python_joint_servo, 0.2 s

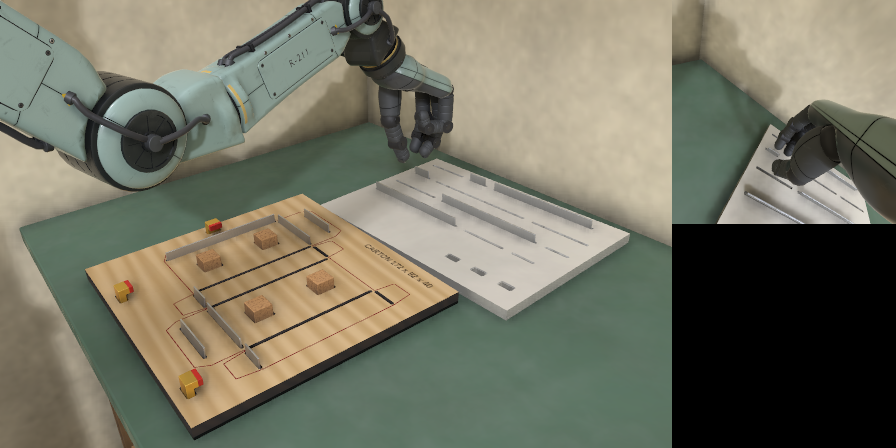R joints -3 39 67 -8 -68 12, 831 31 71, 2 0 -100, 99 -15 2, 16, tips 19 39 149, 31 73 150, 8 74 150, -13 49 80. Torso joints 623. Base. Camera 110 -535 447, 61 63 -48, 70 -72 -5
arm.servo_j([-0.050, 0.676, 1.164, -0.134, -1.188, 0.210])
arm.gripper.move(0.016)
arm.move_thumb(0.019, 0.039, 0.149)
arm.move_index(0.031, 0.073, 0.150)
arm.move_middle(0.008, 0.074, 0.150)
arm.move_ring(-0.013, 0.049, 0.080)
torso.move(0.623)
base.move(0.000, 0.000, 0.000)

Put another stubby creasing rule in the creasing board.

arm.servo_j([-0.045, 0.729, 1.024, -0.133, -1.081, 0.204])
arm.move_thumb(0.019, 0.038, 0.148)
